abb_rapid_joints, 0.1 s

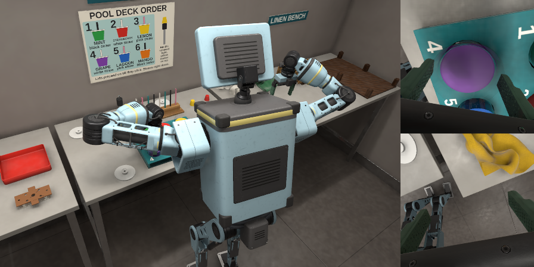R joints 143 85 -96 124 107 -110 41, 332 -413 264, 0 0 -100, 0 -100 0, 110. L joints 130 70 -122 138 -96 76 -38, 330 295 77, 0 0 -100, 97 -25 0, 91. Torso joints 455. Base. Camera -726 571 1086, 69 -34 -64, -38 -92 9
T_ROB_R: MoveAbsJ [143.0,85.1,-96.3,123.7,107.1,-109.7,41.4], vmax, fine, tool0;
T_ROB_R: g_MoveTo 110.0;
T_ROB_L: MoveAbsJ [129.9,70.1,-121.7,137.6,-95.8,75.8,-38.0], vmax, fine, tool0;
T_ROB_L: g_MoveTo 90.7;
Set_torso [454.5];
Set_base [0.0,0.0,0.0];

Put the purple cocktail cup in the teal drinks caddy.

T_ROB_L: MoveAbsJ [129.5,70.1,-121.7,137.5,-96.2,75.6,-38.0], vmax, fine, tool0;
T_ROB_L: g_MoveTo 79.6;
Set_base [-0.1,0.0,0.0];
